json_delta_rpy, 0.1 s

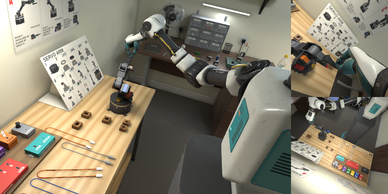R 523 -602 299, -2 -16 -99, 100 0 -2, 0, tips 16 43 123, 23 50 125, 8 49 124, -10 43 56, -22 42 51. Base. Camera 235 440 758, 13 -83 -55, -95 -27 17

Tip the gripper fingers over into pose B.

{"arm": {"position": {"x": -0.9, "y": -1.2, "z": -10.0}, "rotation": {"roll": 3.3, "pitch": 0.2, "yaw": 0.0}}}
